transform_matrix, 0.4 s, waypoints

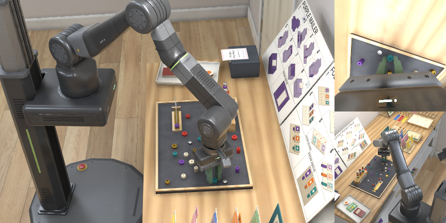R 561 -381 26, 0 0 -100, -86 -50 0, 18. Camera 597 -1517 1244, -11 76 -64, 99 9 -6
matrix: 0.503 -0.864 -0.004 0.561 -0.864 -0.503 0.004 -0.381 -0.006 0.002 -1.000 0.026; gripper: 0.018

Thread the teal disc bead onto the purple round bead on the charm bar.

matrix: 0.624 -0.782 -0.002 0.542 -0.782 -0.624 0.005 -0.347 -0.005 -0.001 -1.000 0.070; gripper: 0.000
